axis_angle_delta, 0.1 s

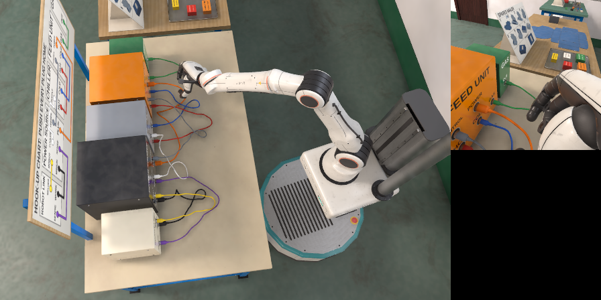R 589 -570 202, 46 -10 -88, -20 -98 0, 29, tips 22 31 159, 22 102 161, 9 62 105, -14 57 94, -31 55 85. Base. Camera 733 342 1683, -15 -35 -93, -94 33 3

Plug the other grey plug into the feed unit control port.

position: -3.6 0.7 2.1; rotation: 0.69 0.67 0.27 0.5; gripper: 4.7; thumb: -0.1 -1.4 1.7; index: -0.1 1.4 1.7; middle: 0.0 0.0 0.0; ring: 0.0 0.0 0.0; little: 0.1 0.1 -0.1
base: 0.0 0.0 0.0
